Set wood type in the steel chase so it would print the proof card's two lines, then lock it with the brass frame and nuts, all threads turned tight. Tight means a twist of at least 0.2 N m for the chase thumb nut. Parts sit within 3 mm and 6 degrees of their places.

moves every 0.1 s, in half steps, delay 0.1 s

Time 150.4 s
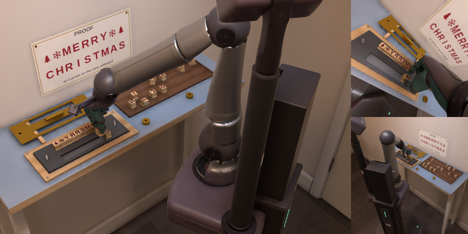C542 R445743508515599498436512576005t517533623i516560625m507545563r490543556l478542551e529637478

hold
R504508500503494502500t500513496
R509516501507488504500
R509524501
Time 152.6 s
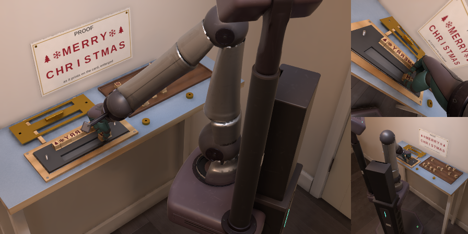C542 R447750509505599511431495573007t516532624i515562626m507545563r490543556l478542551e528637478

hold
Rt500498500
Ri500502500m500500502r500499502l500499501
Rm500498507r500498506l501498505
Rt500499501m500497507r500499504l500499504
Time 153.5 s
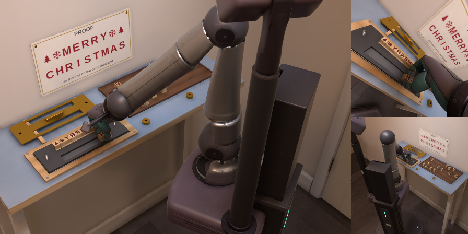C542 R447750509505599511431496573012t515528625i516566626m506544571r490540563l478538557e528637478

R502454511m500500502r500500502l500500501
R503444535497502501500r500501501l500500501
R507446571496504502500r500501501l500500501
R510460606493508503500r500501501
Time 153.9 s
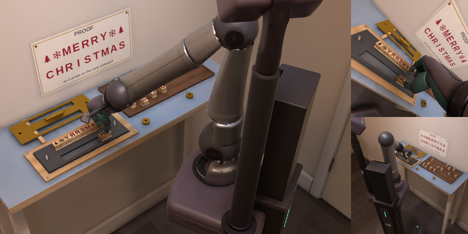C542 R447742512505599510432496573012t515528625i516566626m506544574r490540565l478539559e533637476

R514478630493508503500
R514492645493510503500
R515498650493510503500
R517500651495510504500
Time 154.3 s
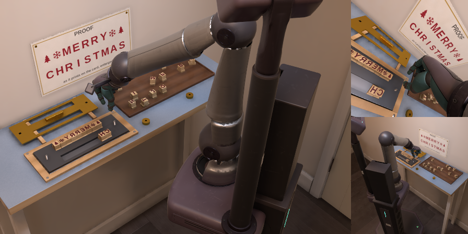C542 R449739534504600505436498577012t515528625i516566626m506544574r490540566l478539559e532637476

R517504651495510504500
R516512646495510504500
R516522638495510504500
R514526611
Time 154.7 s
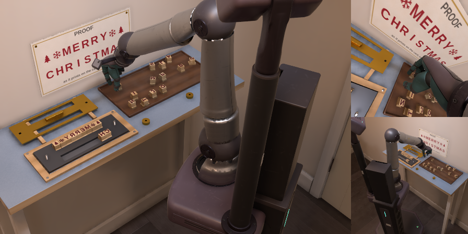C542 R451740559502600501441500581012t515528625i516566626m506544574r490540566l478539559e522638485

R511522576498504503500
R506512539499502502500
hold
R502500504
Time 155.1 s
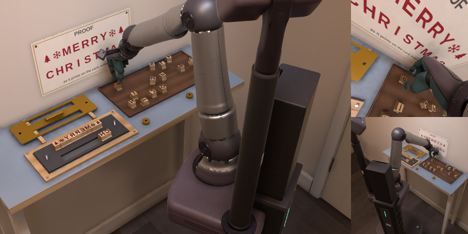C542 R452744572501600499443501582012t515528625i516566626m506544574r490540566l478539559e517641496

hold
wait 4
R500498496
hold
hold
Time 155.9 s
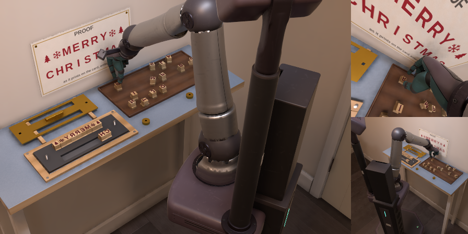C542 R452744572501600500443501582012t515528625i516566626m506544574r490540566l478539559e516641496

hold
R503510499502502501500
R503522502
R503532502502502501500
R503534502
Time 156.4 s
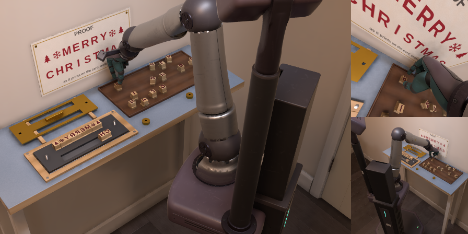C542 R452745572501600500444500583012t515528625i516566626m506544574r490540566l478539559e516641496

R503528499
R503518499t500506500i500495500
hold
Rt500506500i500494500
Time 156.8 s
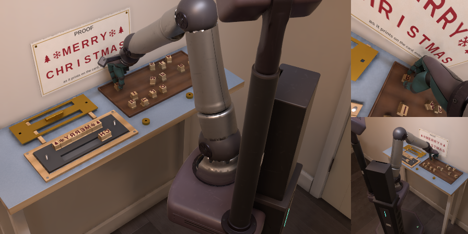C542 R452750572500600500444500583011t515529625i516565626m506544574r490540566l478539559e513642498

Rt500501499i500498499
Rt501507498i501492498m500500499r500500499
Rt501513496i502487496m500500497r500500497l501501498
Rt502517495i503484495l501501497
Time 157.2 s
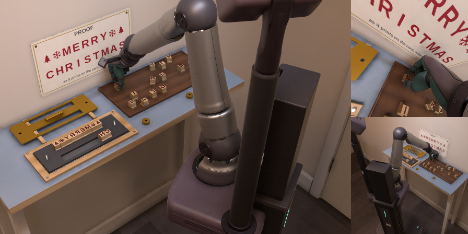C542 R453751572500600500444500583006t515532624i516561626m506544573r490540565l478539559e513642498

Rm500500497r500500497
Rm500500497r500500497l501500498
Rm500500497r500500497l501500498
Rm500500497r500500497l500500498
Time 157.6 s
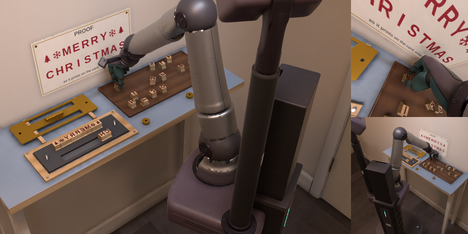C542 R453751572500600500444500583005t515533624i517561626m506544569r490540562l479540556e513642498

R501494498
R501484498m500500497r500501497l500500498
R501464498
R502446494500494500500i501484494m500500497r500501498l500501498
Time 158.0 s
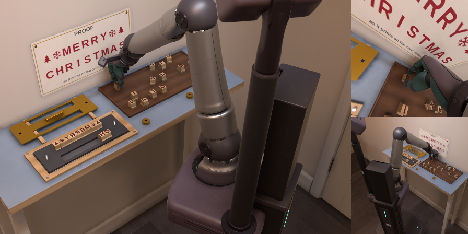C542 R452749572500600500444500583005t515533624i517561626m506544566r490541558l479540553e513642498

R500436481498476499500
R498440466498454499500
R495458452498432499500t502517494m500501499r500501499l500501499e572494510
R492478442498420499500
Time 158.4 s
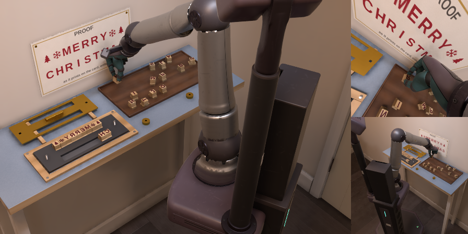C542 R452740569501600500431501573005t515533624i515560625m506544564r490541557l478541552e521640495

R490490434497408498500
R488496426497398498500
R487498420497390498500
R486498418499388497500
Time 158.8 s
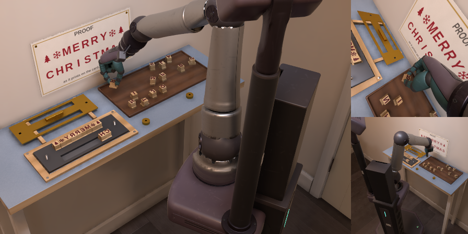C542 R451738557503600500403503526005t515533624i515561625m507545563r490542556l478541551e530640500

R486500418499386497500
R489500417499386497500
R489502417500386496500
R491500418500388496500
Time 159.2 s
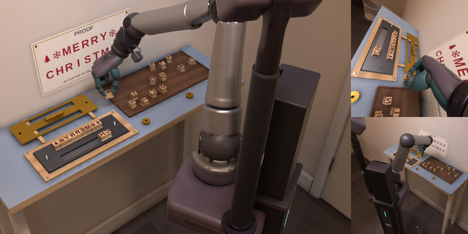C542 R448738543504600503409505460005t515533624i515561625m507545563r490542556l478541551e533643509

R489500417500388496500
R489500417502388497500
R489500417504388498500
R491500418504388498500
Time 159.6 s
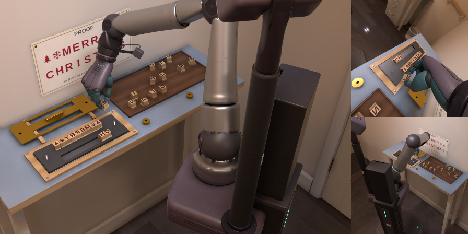C542 R446738529503600507454508411005t515533624i515561625m507545563r490542556l478541551e529648519

R492502416504388498500
R491506418504388498500
R491512421504392500500
R493520426504400500500
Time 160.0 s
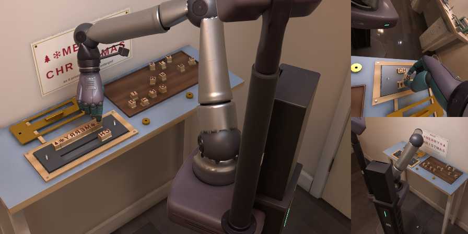C542 R444738515498599510520511403005t515533624i515561625m507545563r490542556l478541551e519653526

R494524439503418499500
R496520457503444499500
R500514478500468500500
hold
